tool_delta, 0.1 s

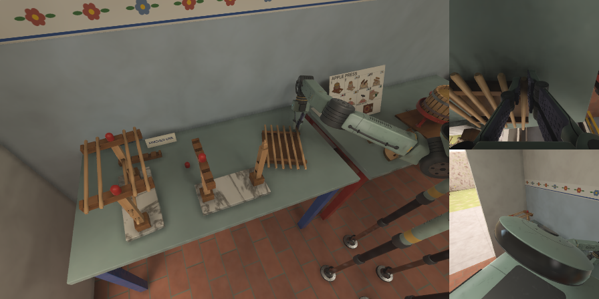R 421 812 861, -3 91 -42, 100 1 -6, 11. Base. Camera 1590, 0 76 64, 100 0 0

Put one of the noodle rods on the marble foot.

R488500474500500500489 B500500500
